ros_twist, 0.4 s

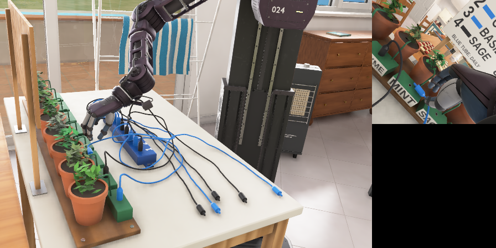R 323 -517 88, 9 -24 -97, 59 -77 24, 16, tips 12 25 104, 20 54 106, 5 54 105, -8 34 56, -18 33 50. Base. Camera 1209 -298 536, -92 3 -40, -1 100 9

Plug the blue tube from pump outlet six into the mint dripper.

twist: {linear: {x: 0.015, y: -0.023, z: -0.039}, angular: {x: 0.40, y: -0.24, z: -0.33}}
gripper: {position: 0.017}
thumb: {thumb_x: 0.000, thumb_y: 0.000, thumb_z: 0.000}
index: {index_x: 0.000, index_y: 0.000, index_z: 0.000}
middle: {middle_x: 0.000, middle_y: 0.000, middle_z: 0.000}
ring: {ring_x: 0.000, ring_y: 0.000, ring_z: 0.000}
little: {little_x: 0.000, little_y: 0.000, little_z: 0.000}
cmd_vel: {linear: {x: 0.000, y: 0.000}, angular: {z: 0.000}}
